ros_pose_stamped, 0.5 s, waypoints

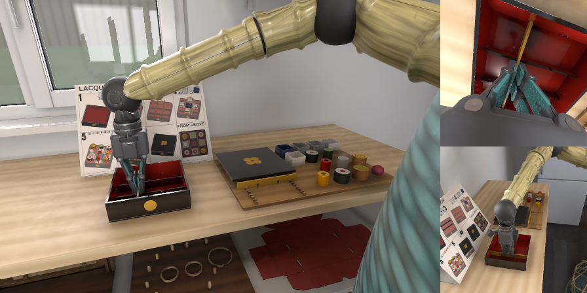R 614 390 37, -1 -1 -100, 15 -99 0, 3. Base. Camera 29 233 356, 93 -10 -36, -11 -99 -3
pose: {position: {x: 0.6143, y: 0.3900, z: 0.0367}, orientation: {x: 0.997, y: 0.075, z: -0.003, w: 0.002}}
gripper: {position: 0.0033}
base: {forward: 0.0000, left: 0.0000, turn_left: 0.000}

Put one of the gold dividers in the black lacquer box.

pose: {position: {x: 0.6145, y: 0.3900, z: 0.0319}, orientation: {x: 0.997, y: 0.074, z: -0.002, w: 0.002}}
gripper: {position: 0.0000}
